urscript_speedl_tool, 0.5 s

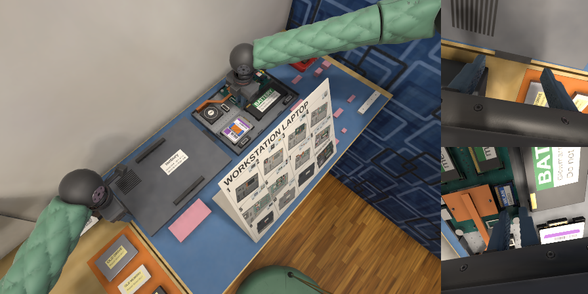R 57 754 543, 0 100 0, 71 0 -70, 14. L -317 725 145, 0 100 0, 71 0 -70, 80. Base. Camera 793, -2 90 43, 100 2 0

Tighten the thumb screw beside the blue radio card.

speedl(in_tool([-0.006, 0.008, 0.001, -0.01, 0.01, -0.29]), a=5) # right
rq_move(223) # right
speedl(in_tool([-0.002, -0.002, 0.002, 0.00, 0.00, 0.00]), a=5) # left
rq_move(69) # left
set_base([0.000, 0.000, 0.002])
